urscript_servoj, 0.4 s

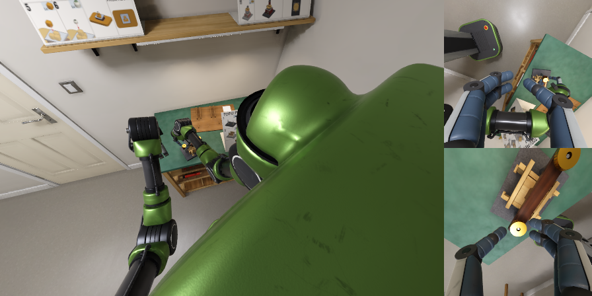R joints 17 20 71 22 -62 140, 620 -356 964, -7 -3 -100, -95 -30 8, 37, tips 0 -28 146, 12 27 146, -12 26 147. L joints -47 32 100 -17 -95 -160, 499 -176 1243, -1 0 -100, 94 -33 -1, 16, tips 0 17 146, 12 -16 146, -12 -16 147. Torso joints 822. Base. Head -54 57. Camera 76 -58 1814, 32 -43 -84, -81 -59 0
servoj([0.2966, 0.3535, 1.2369, 0.3778, -1.0827, 2.4491]) # right
rq_move(180) # right
set_thumb([0.000, -0.028, 0.146]) # right
set_index([0.012, 0.027, 0.146]) # right
set_middle([-0.012, 0.026, 0.147]) # right
servoj([-0.8144, 0.5591, 1.7471, -0.2971, -1.6656, -2.7900]) # left
rq_move(222) # left
set_thumb([0.000, 0.017, 0.146]) # left
set_index([0.012, -0.016, 0.146]) # left
set_middle([-0.012, -0.016, 0.147]) # left
set_torso([0.822])
set_base([0.000, 0.000, 0.0000])
set_head([-0.9362, 1.0026])

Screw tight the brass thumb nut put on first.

servoj([0.3402, 0.4659, 1.0642, 0.6258, -1.4561, 1.6596]) # right
rq_move(179) # right
set_thumb([0.000, -0.027, 0.145]) # right
set_index([0.012, 0.028, 0.147]) # right
set_middle([-0.012, 0.027, 0.147]) # right
rq_move(220) # left
set_base([0.000, 0.000, 0.0001])
